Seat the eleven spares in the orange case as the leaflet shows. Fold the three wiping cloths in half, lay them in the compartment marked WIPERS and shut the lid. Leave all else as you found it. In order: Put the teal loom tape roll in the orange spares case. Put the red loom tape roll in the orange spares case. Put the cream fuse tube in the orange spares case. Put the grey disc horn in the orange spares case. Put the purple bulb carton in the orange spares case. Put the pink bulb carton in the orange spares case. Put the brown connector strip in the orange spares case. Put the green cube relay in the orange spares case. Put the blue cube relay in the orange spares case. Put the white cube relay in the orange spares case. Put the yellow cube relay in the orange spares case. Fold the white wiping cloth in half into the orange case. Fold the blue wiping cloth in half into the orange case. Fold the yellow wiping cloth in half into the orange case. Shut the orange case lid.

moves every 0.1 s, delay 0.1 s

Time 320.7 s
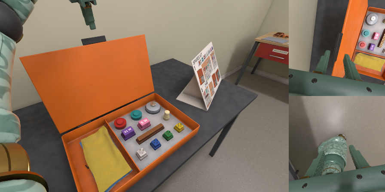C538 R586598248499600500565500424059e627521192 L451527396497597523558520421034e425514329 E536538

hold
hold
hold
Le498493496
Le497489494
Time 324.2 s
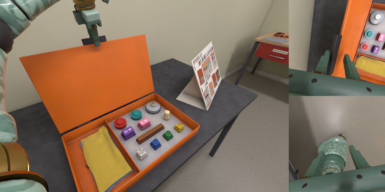C538 R586598248499600500565500424059e627521192 L452543396496597524558522422035e417519328 E536538

L503498495501500500500
L503498495
L503498495
L503498496
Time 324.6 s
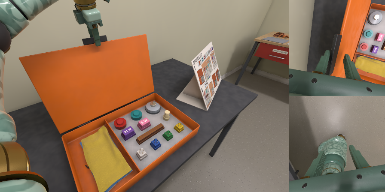C538 R586598248499600500565500424059e627521192 L453542394496597525558523422034e416519327 E536538

hold
hold
L503498495501501501500
L507497490502501502500
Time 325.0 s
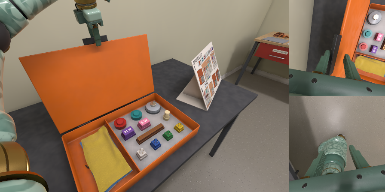C538 R586598248499600500565500424059e627521192 L454542393496597525558523422035e416519327 E536538

L510496486502500502500
L512496483502500501500
L515496480502500501500
L516496477502500502500
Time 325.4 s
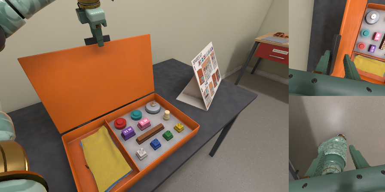C538 R586598248499600500565500424059e627521192 L459540387493595529557527423035e415518326 E536538

L517497475503500502500e498491495
L518498475503500502500
L518499476502500502500
L517500476502500502500
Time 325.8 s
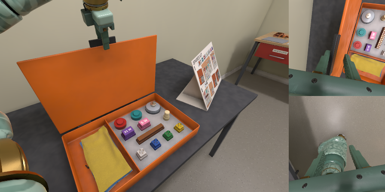C538 R586598248499600500565500424059e627521192 L467539376490594533556533424034e414515324 E536538

L517502476502501501500
L517502476502501501500
L517504476502500502500
L517505476502500502500
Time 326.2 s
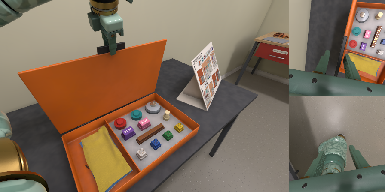C538 R586598248499600500565500424059e627521192 L475540366488592537555537425034e415511323 E536538

L517506477502500502500
L516508477502500502500
L516509477503500502500
L516509477503500502500
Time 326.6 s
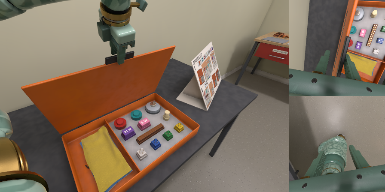C538 R586598248499600500565500424059e627521192 L482544355484590541554542427034e419506323 E536538

L516510478502500501500
L515512478502500501500
L515513478502500502500
L515514479502501502500
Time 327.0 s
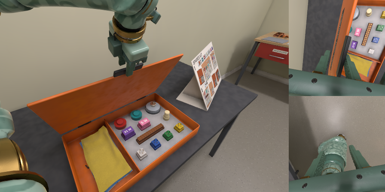C538 R586598248499600500565500424059e627521192 L489549346482588545553547429035e426501323 E536538

L515515480502501502500
L514516480503500502500
L513517480503500502500
L513518481502500501500
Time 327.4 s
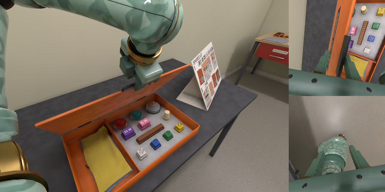C538 R586598248499600500565500424059e627521192 L496556337479585549551552431035e436496323 E536538

L513518482502500501500
L513519483502500502500
L512521483502501502500e532500502
L511522483502501502500e532503502
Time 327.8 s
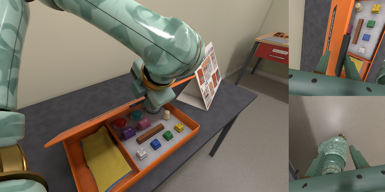C538 R586598248499600500565500424059e627521192 L502565329476582552549556434035e450493323 E536538

L510522485502500502500e534503500
L510523485502500502500e535504499
L510523486503500501500e535506498
L509524487503500501500
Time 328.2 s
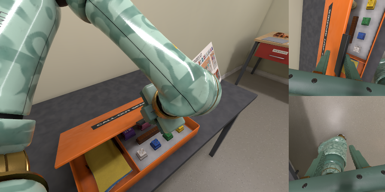C538 R586598248499600500565500424059e627521192 L507576323473579555547561436035e465495323 E536538

L508525488502500502500
L508526489502501502500
L507526489502501502500
L506526490502500502500
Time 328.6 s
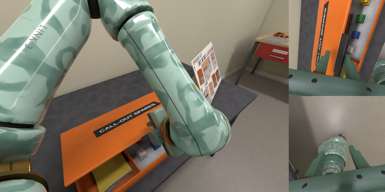C538 R586598248499600500565500424059e627521192 L510588317472576559545565439035e481499321 E536538

L505526491502500502500e529519495
L505526493502500502500e527521495
L504526494502500501500e524523496
L503524495503500501500e522521495
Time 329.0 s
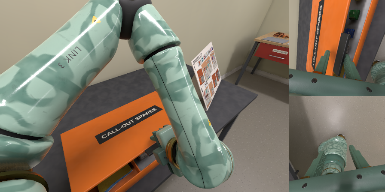C538 R586598248499600500565500424059e627521192 L513600314469572561543568441035e495507318 E536538

L502522496502501502500e518519496
L501520497501501502500
L501517497501500501500
L500515498502500501500
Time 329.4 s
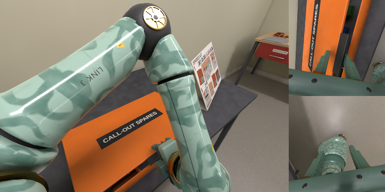C538 R586598248499600500565500424059e627521192 L514610312468570564541571443035e503516316 E536538

L500513498
L500512499501500501500
L499510499
L499508499
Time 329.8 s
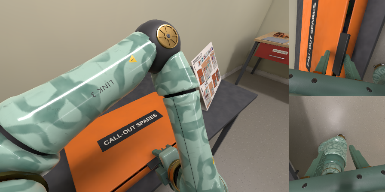C538 R586598248499600500565500424059e627521192 L515616312467568566540573445034e508522314 E536538

L500507500500500501500e501511503
L500506500501500501500e500514505
L499506499e500512504
L500505500e498509505
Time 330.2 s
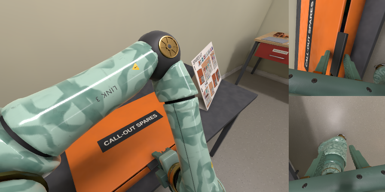C538 R586598248499600500565500424059e627521192 L514619312466567566540574446035e509526315 E536538

L500505500
L499504500500500500500
L499503500
L500501500
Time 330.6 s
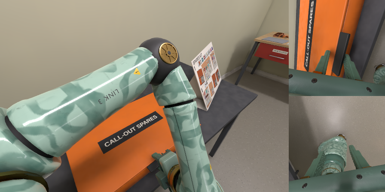C538 R586598248499600500565500424059e627521192 L514621312465566566539574446034e509530316 E536538

hold
hold
L502496496500500500505
L504493492500500500511
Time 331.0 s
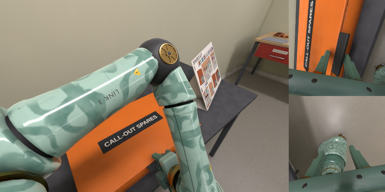C538 R586598248499600500565500424059e627521192 L515621312465567566539574446038e509530316 E536538

L505489488
L506484486500500499505e503493494
L503477487498499498500e494486502
L498472490495497497506
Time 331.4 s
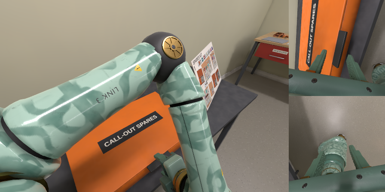C538 R586598248499600500565500424059e627521192 L517615306466567566540574445050e511526313 E536538

L493469494493496495500
L490469497491496494505
L487469499491495494500
L484470500491495495506e458477519
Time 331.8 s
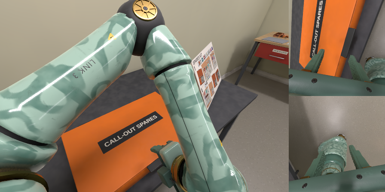C538 R586598248499600500565500424059e627521192 L514601304469577556549563440061e501515318 E536538

L481472500492496495500e456482518
L479473501492496495505e453484516
L478474502492496495500e450486513
L477475502492496495506e447489511
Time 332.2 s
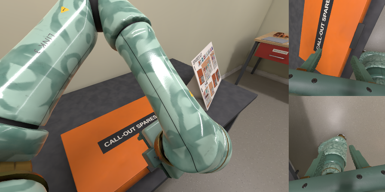C538 R586598248499600500565500424059e627521192 L506589304473586543558550436072e481506326 E536538

L477476502492495495500e445492508
L477475502492495495505e443495505
L476475501492496495500
L477475502492496495506
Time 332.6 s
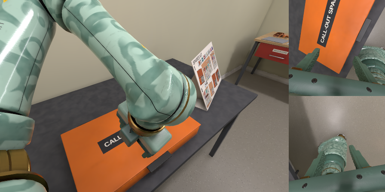C538 R586598248499600500565500424059e627521192 L495578304479593530566536434083e456502329 E536538

L478474503491495496500
L478475502491495496505
L480479501493497496500
L483483501495497497506
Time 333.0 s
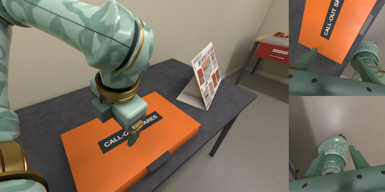C538 R586598248499600500565500424059e627521192 L486567305486598516572521434094e430504326 E536538

L487487501496497498500e475503489
L491491501497498499500e482497488
L496495500e491495493
L499498500500500500500
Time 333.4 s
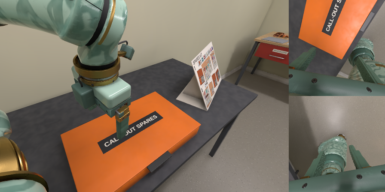C538 R586598248499600500565500424059e627521192 L481562305489599510575515436100e418506322 E536538

L500499500
hold
hold
hold
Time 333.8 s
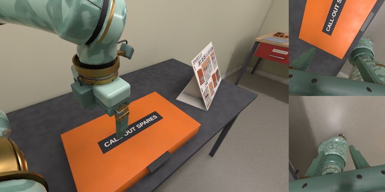C538 R586598248499600500565500424059e627521192 L480561306489599510575515435100e417506321 E536538

hold
hold
hold
hold
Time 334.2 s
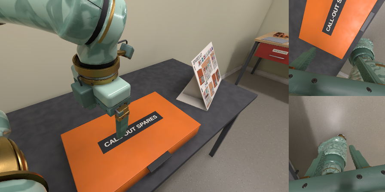C538 R586598248499600500565500424059e627521192 L481561306489599510575515436100e417506321 E536538

done
